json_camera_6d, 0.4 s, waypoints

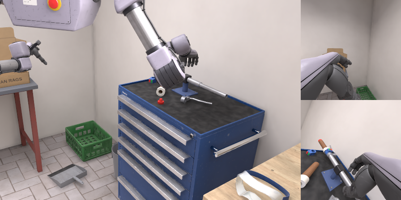R 176 -167 1507, 7 76 65, 39 -62 68, 42, tips 15 18 124, 23 75 125, 5 75 125, -13 76 122, -34 76 109. L -575 -229 1551, 32 37 87, 59 64 -49, 96, tips 15 12 123, 26 -105 124, 5 -106 125, -16 -106 122, -40 -102 103. Base. Camera 638, 5 -91 -40
{"right": {"position": [0.176, -0.167, 1.507], "rotation": [-0.917, -0.210, 0.340, 0.394, -0.619, 0.680], "gripper": 0.042, "thumb": [0.015, 0.018, 0.124], "index": [0.023, 0.075, 0.125], "middle": [0.005, 0.075, 0.125], "ring": [-0.013, 0.076, 0.122], "little": [-0.034, 0.076, 0.109]}, "left": {"position": [-0.575, -0.229, 1.551], "rotation": [0.740, -0.673, 0.009, 0.589, 0.641, -0.492], "gripper": 0.096, "thumb": [0.015, 0.012, 0.123], "index": [0.026, -0.105, 0.124], "middle": [0.005, -0.106, 0.125], "ring": [-0.016, -0.106, 0.122], "little": [-0.040, -0.102, 0.103]}, "base": [0.000, 0.000, 0.000]}

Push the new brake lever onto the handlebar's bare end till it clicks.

{"right": {"position": [0.183, -0.143, 1.520], "rotation": [-0.997, 0.072, 0.015, -0.034, -0.632, 0.774], "gripper": 0.042, "thumb": [0.015, 0.018, 0.124], "index": [0.023, 0.075, 0.125], "middle": [0.005, 0.075, 0.125], "ring": [-0.014, 0.076, 0.122], "little": [-0.034, 0.076, 0.109]}, "left": {"position": [-0.575, -0.229, 1.551], "rotation": [0.740, -0.673, 0.009, 0.589, 0.641, -0.492], "gripper": 0.096, "thumb": [0.015, 0.012, 0.123], "index": [0.026, -0.105, 0.124], "middle": [0.005, -0.106, 0.125], "ring": [-0.016, -0.106, 0.122], "little": [-0.040, -0.102, 0.103]}, "base": [0.000, 0.000, 0.000]}
